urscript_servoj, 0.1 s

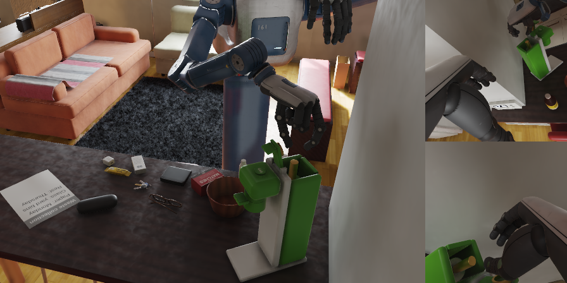R joints 71 25 -37 67 65 -68 -30, 1007 -186 464, 34 6 -94, 60 75 27, 38, tips 19 33 177, 30 95 178, 6 90 178, -14 61 79, -31 59 72. L joints 117 32 -79 116 85 -99 83, 603 27 635, 0 0 -100, -100 0 0, 136, tips 21 16 175, 30 -149 177, 6 -149 178, -18 -150 173, -40 -147 146. Torso joints 818. Camera 1801 -592 1033, -82 16 -55, 19 98 0
servoj([1.2399, 0.4351, -0.6450, 1.1735, 1.1300, -1.1821, -0.5236]) # right
rq_move(185) # right
set_thumb([0.019, 0.033, 0.177]) # right
set_index([0.030, 0.095, 0.178]) # right
set_middle([0.006, 0.090, 0.178]) # right
set_ring([-0.014, 0.061, 0.079]) # right
set_little([-0.031, 0.059, 0.072]) # right
servoj([2.0463, 0.5518, -1.3790, 2.0296, 1.4805, -1.7264, 1.4557]) # left
rq_move(0) # left
set_thumb([0.021, 0.016, 0.175]) # left
set_index([0.030, -0.149, 0.177]) # left
set_middle([0.006, -0.149, 0.178]) # left
set_ring([-0.018, -0.150, 0.173]) # left
set_little([-0.040, -0.147, 0.146]) # left
set_torso([0.818])

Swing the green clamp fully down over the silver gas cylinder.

servoj([1.2992, 0.4266, -0.6116, 1.1119, 1.1563, -1.2120, -0.5087]) # right
rq_move(184) # right
set_thumb([0.019, 0.034, 0.177]) # right
set_middle([0.007, 0.089, 0.178]) # right
set_ring([-0.014, 0.062, 0.079]) # right
set_little([-0.030, 0.059, 0.072]) # right
servoj([2.0461, 0.5506, -1.3794, 2.0277, 1.4800, -1.7260, 1.4552]) # left
